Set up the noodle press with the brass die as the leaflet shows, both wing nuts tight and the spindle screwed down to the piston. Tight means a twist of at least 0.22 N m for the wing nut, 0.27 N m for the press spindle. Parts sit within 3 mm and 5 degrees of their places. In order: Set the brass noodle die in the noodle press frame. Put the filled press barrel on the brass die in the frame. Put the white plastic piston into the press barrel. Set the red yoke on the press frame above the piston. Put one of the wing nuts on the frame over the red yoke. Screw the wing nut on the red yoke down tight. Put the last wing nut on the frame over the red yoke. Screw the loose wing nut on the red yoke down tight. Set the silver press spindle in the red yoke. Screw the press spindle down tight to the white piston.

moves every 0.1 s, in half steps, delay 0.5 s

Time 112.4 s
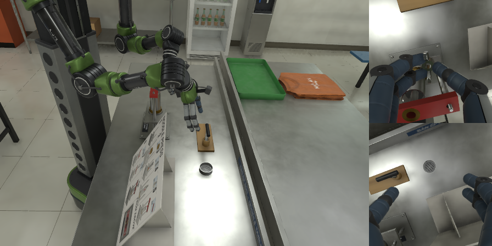C539 R521636430534594492476500403094t500444646i512555647m488555647e422612448 L491641489510599493475496403006t500511645i512485647m488490646e433621565

L488500499
hold
hold
hold
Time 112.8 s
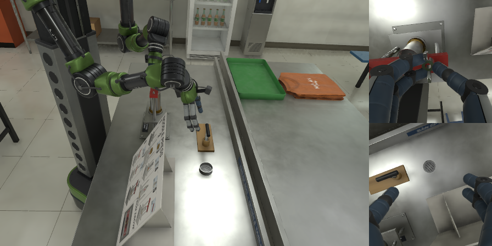C539 R521636430534594492476500403094t500444646i512555647m488555647e422612448 L476636488503600504484505401006t500511645i512486646m488490646e436621566

L497502498
L496504492497500500500
L497504488
L497504485496500502500
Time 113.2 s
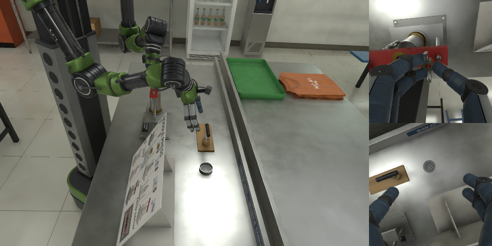C539 R521636430534594492476500403094t500444646i512555647m488555647e422612448 L475636487501600506484506401006t500511645i512486646m488490646e436621565

L497504485
L497506488497500500500
L496506492
L498508496
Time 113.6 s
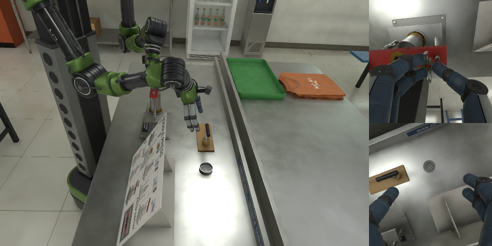C539 R521636430534594492476500403094t500444646i512555647m488555647e422612448 L475637486501600505484505401006t500511645i512486646m488490646e436621565

L497508500
L499510502
L499508502
L499508502
